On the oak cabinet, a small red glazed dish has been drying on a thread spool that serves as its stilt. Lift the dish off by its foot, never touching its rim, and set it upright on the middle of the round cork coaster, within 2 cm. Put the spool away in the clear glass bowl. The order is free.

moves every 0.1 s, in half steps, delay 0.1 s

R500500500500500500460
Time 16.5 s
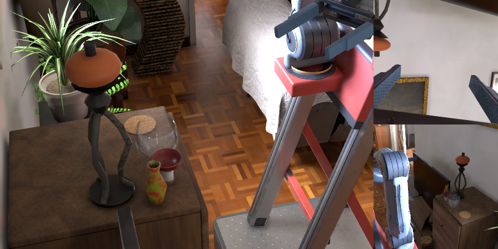C537 R550653523420513442558493419128e581615663

R499504499499500496460
R494510497499500487460
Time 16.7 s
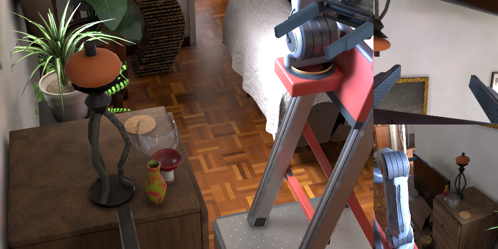C537 R550653523420514442558492419128e581615663

R490518496496500476500
R486526494494500466500
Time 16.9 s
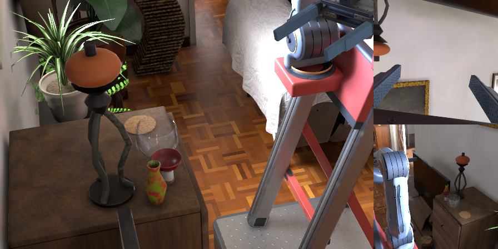C537 R548655522421520441557486419107e581615664

R483536492490500456460
R479544490487502445460
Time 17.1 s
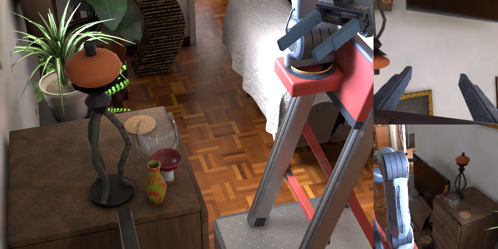C537 R547659521425530441554474420068e581615665

R477548489483506438476
R477548489480506438500
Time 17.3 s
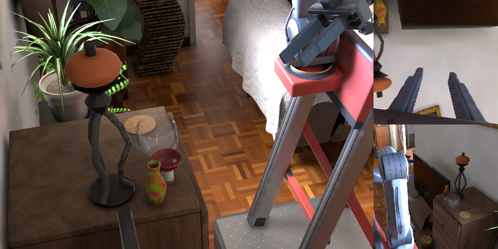C537 R544664520432542440544458421044e582615666

R477548489476508439500
R477546492474510441500
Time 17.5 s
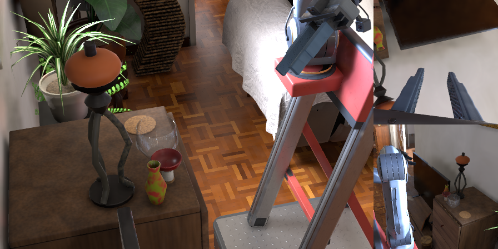C537 R542669519441551438530442424044e584615667

R479546490473514439500
R477544492472516441500
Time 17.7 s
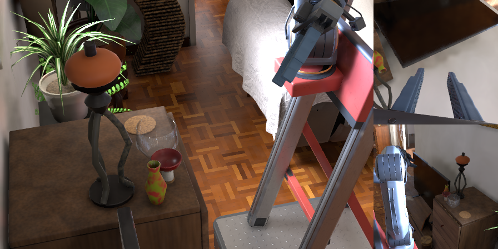C537 R539675518450557435511430430044e585615668

R477544492470516445500
R476542493469518446500
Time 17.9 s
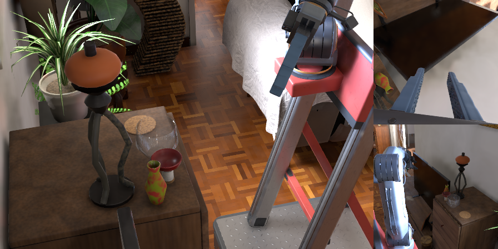C537 R537679517458559431491422438044e587615667

R475542494467522448500
R473542496466524449500
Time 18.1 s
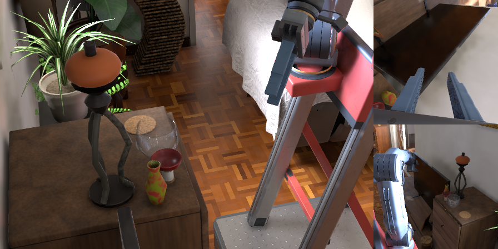C537 R534684516464558427471419450044e588615666

R475540497466526452500
R472540497465528453500
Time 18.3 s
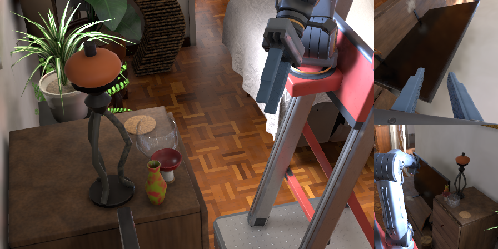C537 R531688515467554423452420464044e588615665

R475540497466528455500
R472540500467530459500
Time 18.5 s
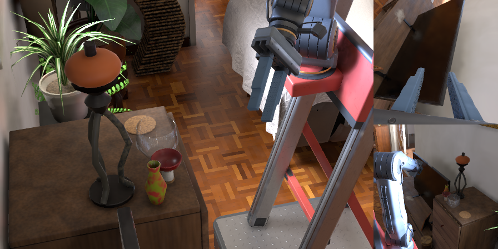C537 R528693515467550420435426481044e588615662

R467540502467532462500
R463542503466538463500
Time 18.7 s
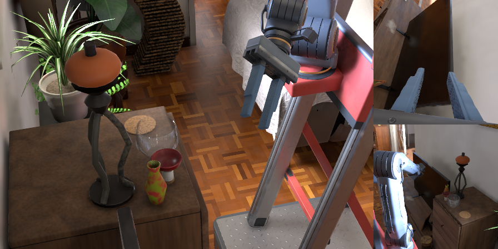C537 R525697515465545418424436498044e587614659

R462546507466540463500
R459550510465544465500
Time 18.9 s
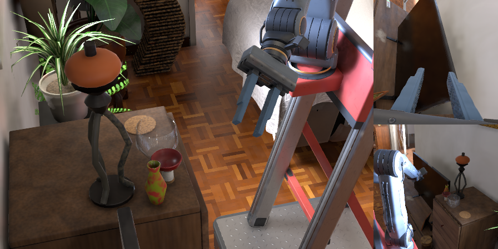C537 R521702516458540418417448518044e585614654

R458550511466548469500
R458554514467552473500
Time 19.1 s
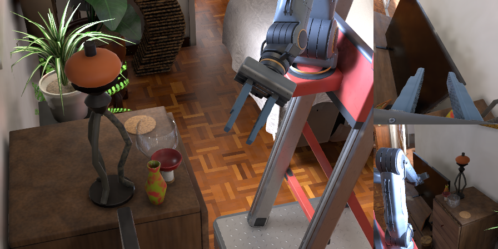C537 R516707517448535422416462539044e582614648

R455556517470554479500
R453558521473558485500
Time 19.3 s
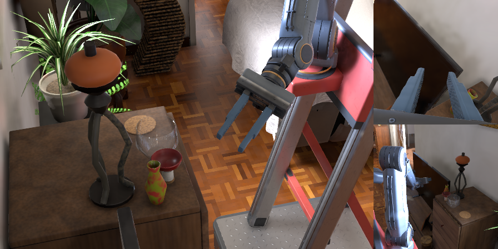C537 R511713519436531430423474559044e580615639

R455558526476562490500
R456558530480564497500
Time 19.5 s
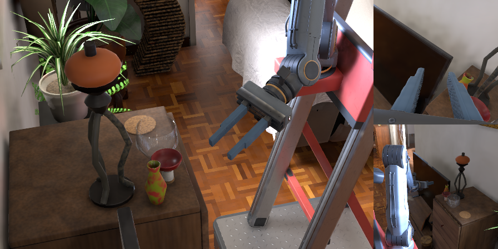C537 R506720522423528443438483576044e578617627

R458554531483564500500
R462550533484566504500
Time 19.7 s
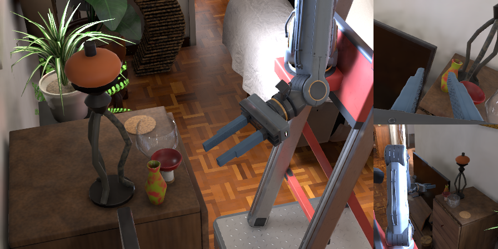C537 R502726525411525461458489590044e577622614

R468546533486564509500
R473544530489560511500
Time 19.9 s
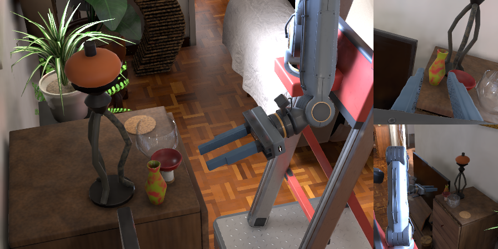C537 R498731529404521482480493598044e576628600

R477534526490554510500
R484526518492542509500
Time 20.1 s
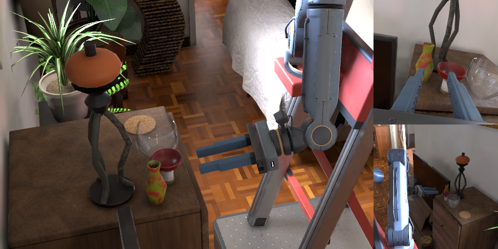C537 R496735532402517502501496600044e575635590

R489518517493530507500
R493512510496520504500
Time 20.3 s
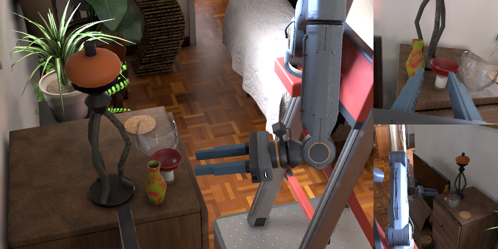C537 R494737534402515513513499599044e574639584

R497506506497512503500
hold
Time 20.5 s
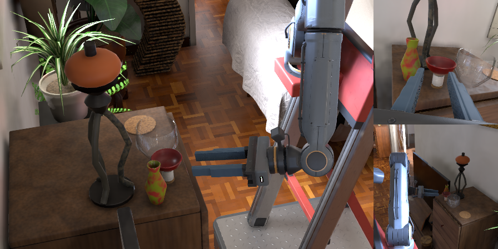C537 R494738535403514518518500598044e573641582

R499500501
hold
hold
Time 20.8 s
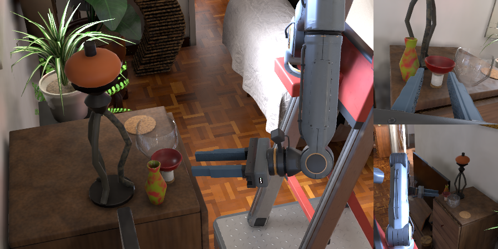C537 R494738535403514518518500598044e573641582

R493512504501500504500
R483526509501500510500
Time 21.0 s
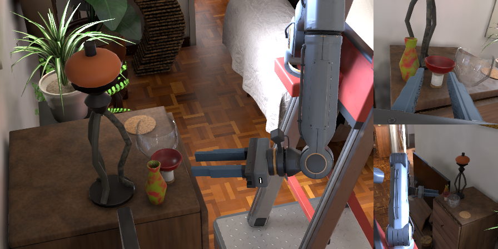C537 R494738535402513518519500598044e573642581

R476536513503500514500
R475538514503500517500
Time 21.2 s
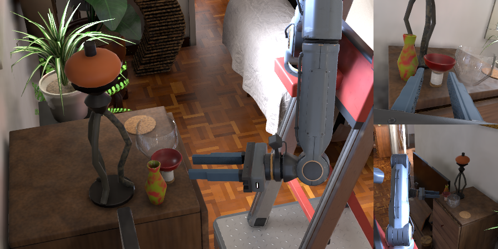C537 R491742537402507519519500598044e571646577

R475532511503498514500
R475520509
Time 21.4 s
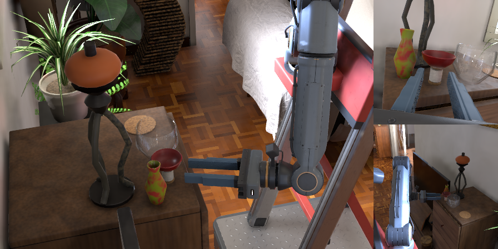C537 R488746538402502518518500598044e568651573

R472506509500500503500
R465502507
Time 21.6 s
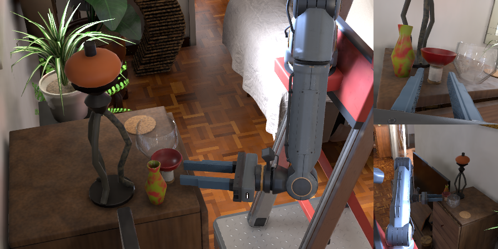C537 R485747539402500518518500598044e566652572

R455500509
R452500509
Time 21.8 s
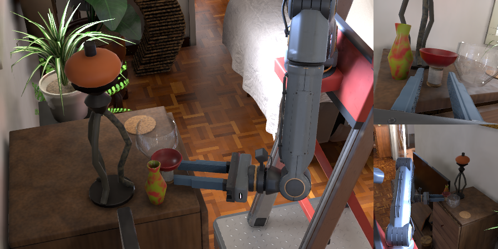C537 R480747540402500518518500598044e563653573

R459500507
R472500506
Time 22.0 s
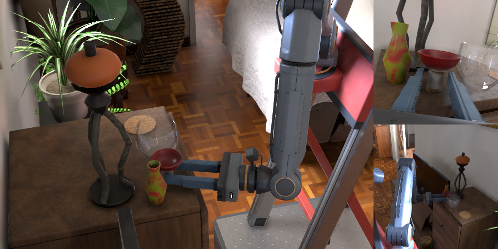C537 R476747540402500518518500598044e560653573

R484500504
hold
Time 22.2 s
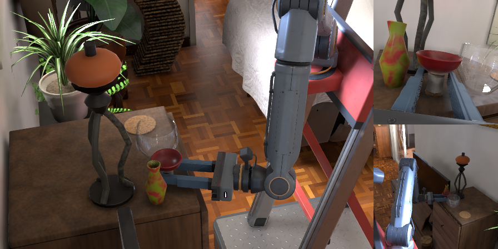C537 R474747541402500518518500598044e559653574

R500498500
hold
hold
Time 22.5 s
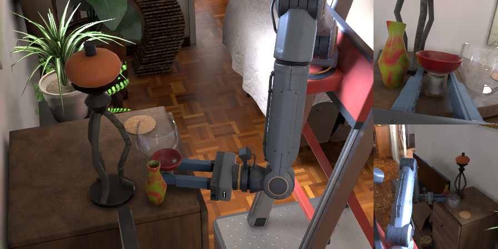C537 R474747541402500518518500598044e559653574

R504496499
R507490499
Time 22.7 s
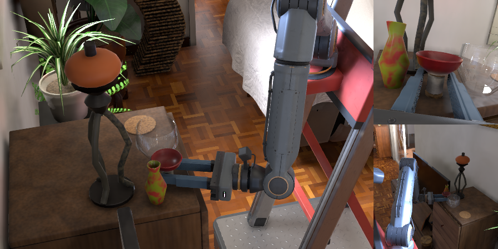C537 R474747541402500518518500598044e559653574

R507484499
R503478500
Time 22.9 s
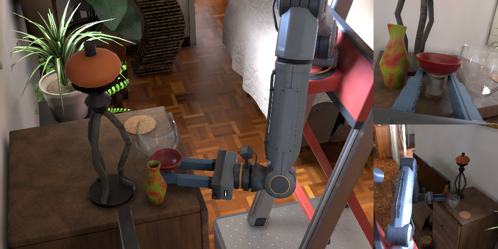C537 R475745541402500518518500598044e560651575

R500466500
R500452500
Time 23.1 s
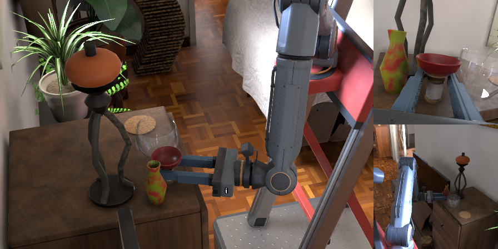C537 R475742541402500518518500598044e561649577

R500440500
R500434500
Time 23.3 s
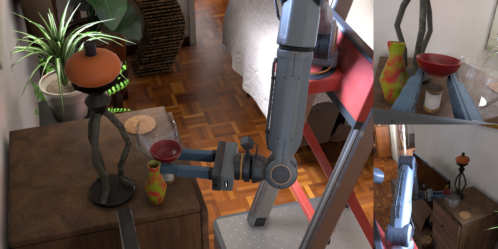C537 R475736540402501518518500598044e562645580

R499440501
R499452504
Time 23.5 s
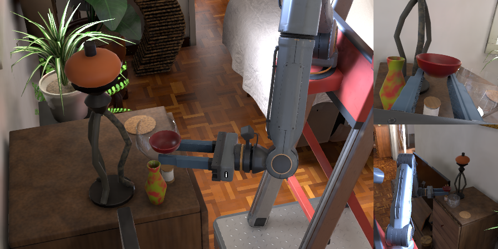C537 R475729541402501518518500598044e563641584

R494464520501500501500
R489474537501498501500
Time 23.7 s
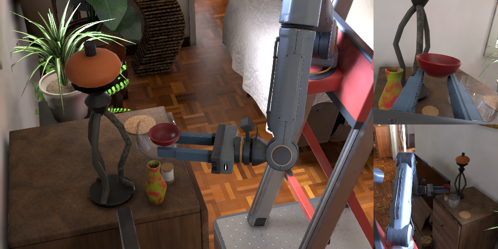C537 R474725542402500518518500598044e563638588

R480486557
R475494574500496500500
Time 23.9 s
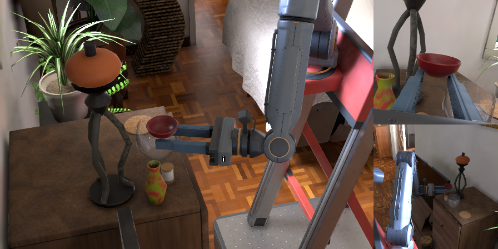C537 R472723548401500517517500599044e563636592

R472498588500494500500
R471498595499494499500
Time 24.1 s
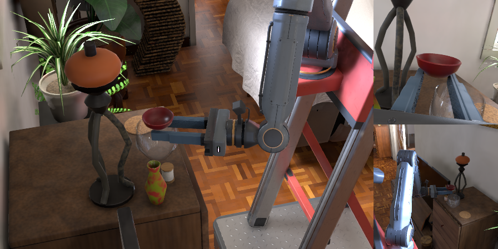C537 R469723557401500515515500599044e561632597

R469500596499496499500
R469502596500496497500
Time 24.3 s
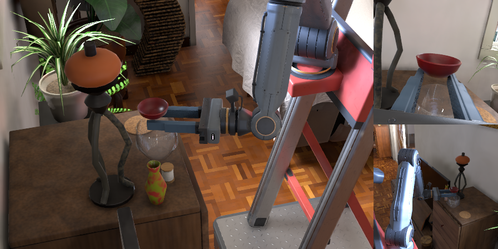C537 R466723568401501513513500599044e559629603

R469504596500494497500
R471506595500494497500
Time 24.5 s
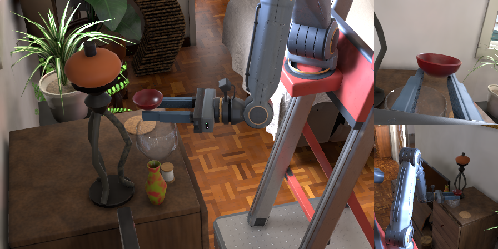C537 R463723578401502510510500599044e558627610

R472518588500496494500
R475530576499496490500
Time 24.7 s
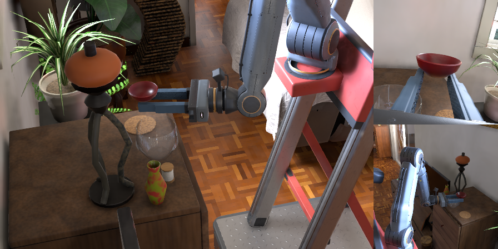C537 R460725588400504508508500600044e556625615

R483542557500498489500
R489550537500498489500
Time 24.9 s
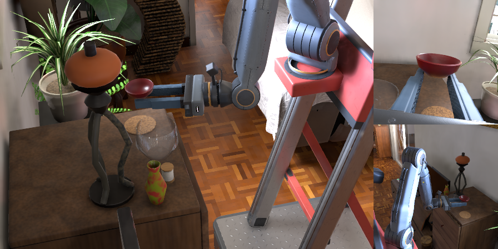C537 R458729594401508507507500600044e553625617

R494546517499500490500
R497532508499500493500
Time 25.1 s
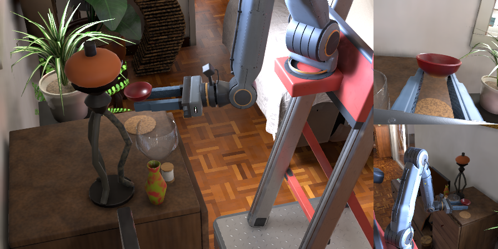C537 R457735597401512506506500600044e551626616

R501516501500500494500
hold
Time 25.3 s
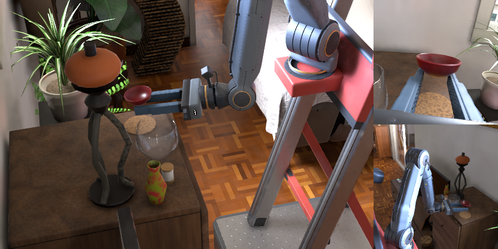C537 R457737597401514506506500600044e550626616

hold
hold
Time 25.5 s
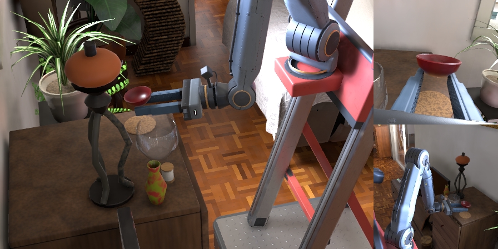C537 R457737597401514506506500600044e550626616

hold
hold
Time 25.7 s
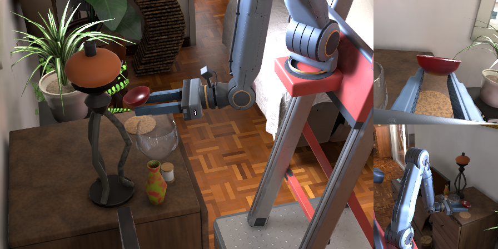C537 R457737597401514506506500600044e550626616

R500510500
R501524501500500497500
